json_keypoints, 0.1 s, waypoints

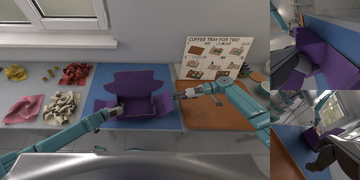R 440 -272 854, 22 38 -90, -16 92 35, 55, tips 15 12 124, 21 82 125, 4 82 125. L 414 107 807, 78 6 -63, -8 100 0, 0, tips 13 -40 123, 21 -52 125, 3 -52 124. Base. Head 0 56. Camera 113 0 1427, 56 0 -83, 0 -100 0
{"right": {"points": [413.9, -317.6, 961.9, 446.2, -307.1, 840.8, 433.9, -237.7, 866.8], "thumb": [15.0, 11.6, 124.3], "index": [20.8, 81.6, 124.9], "middle": [4.3, 81.8, 125.0]}, "left": {"points": [320.7, 99.2, 882.1, 413.1, 116.5, 806.9, 414.7, 96.6, 806.9], "thumb": [13.5, -40.3, 123.3], "index": [21.2, -52.0, 124.9], "middle": [2.5, -51.8, 124.4]}, "base": [0.0, 0.0, 0.000], "head": [0.000, 0.981]}

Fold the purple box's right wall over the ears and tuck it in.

{"right": {"points": [415.5, -317.2, 961.2, 447.6, -306.6, 840.1, 435.3, -237.4, 866.1], "thumb": [14.7, 11.4, 124.3], "index": [20.7, 81.8, 124.9], "middle": [4.0, 82.4, 124.9]}, "left": {"points": [322.1, 103.1, 873.2, 413.4, 120.4, 796.6, 415.0, 100.5, 796.7], "thumb": [19.4, -69.4, 109.0], "index": [18.8, -32.0, 113.9], "middle": [4.3, -42.4, 119.8]}, "base": [-0.3, -0.1, 0.000], "head": [0.006, 0.978]}
